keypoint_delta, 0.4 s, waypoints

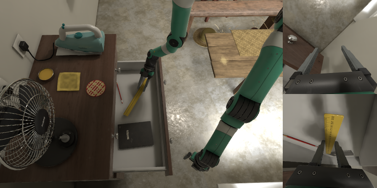R 6 1042 574, -30 77 -57, 88 -1 -48, 33. L 275 976 90, 0 100 0, 78 0 -63, 80. Base. Camera 1081, 1 89 45, 100 -1 0

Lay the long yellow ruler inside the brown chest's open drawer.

R500512500509500494492500504 L500513499 B500500500
